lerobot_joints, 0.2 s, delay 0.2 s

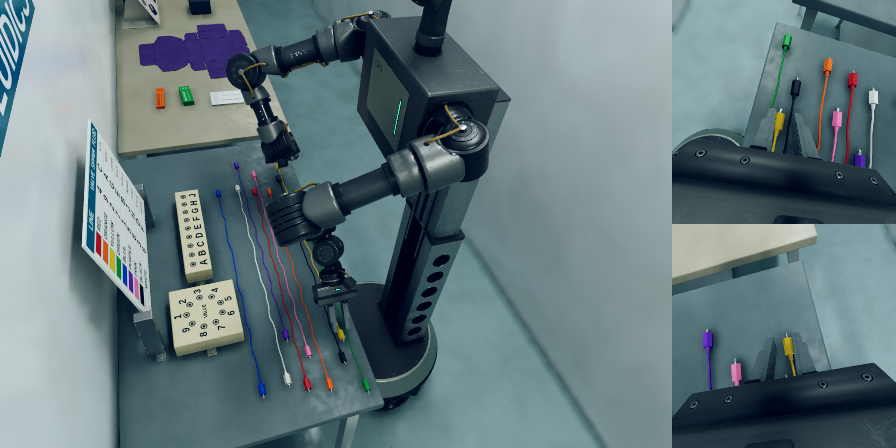R joints 73 18 -147 108 -78 -30 106, 317 -412 47, 1 -64 -77, -100 -1 0, 23. L joints 72 0 -146 107 -79 -16 120, 305 302 47, -1 65 -76, 100 3 0, 23. Torso joints 922. Base. Camera 596 909 1155, -26 -63 -73, -95 30 8
{"right_j1.pos": 73.0, "right_j2.pos": 17.7, "right_j3.pos": -147.3, "right_j4.pos": 108.4, "right_j5.pos": -78.4, "right_j6.pos": -29.8, "right_j7.pos": 106.3, "right_grip.pos": 21, "left_j1.pos": 72.2, "left_j2.pos": -0.5, "left_j3.pos": -146.2, "left_j4.pos": 106.7, "left_j5.pos": -79.5, "left_j6.pos": -16.0, "left_j7.pos": 120.0, "left_grip.pos": 21, "t1.pos": 922.1, "forward.pos": 0.0, "left.pos": 0.0, "turn_left.pos": 0.0}

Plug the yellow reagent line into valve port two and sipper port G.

{"right_j1.pos": 70.3, "right_j2.pos": 16.9, "right_j3.pos": -147.0, "right_j4.pos": 103.5, "right_j5.pos": -76.9, "right_j6.pos": -29.5, "right_j7.pos": 103.7, "right_grip.pos": 21, "left_j1.pos": 69.8, "left_j2.pos": -0.2, "left_j3.pos": -147.0, "left_j4.pos": 102.9, "left_j5.pos": -78.0, "left_j6.pos": -17.2, "left_j7.pos": 117.3, "left_grip.pos": 21, "t1.pos": 922.1, "forward.pos": 0.0, "left.pos": 0.0, "turn_left.pos": 0.0}
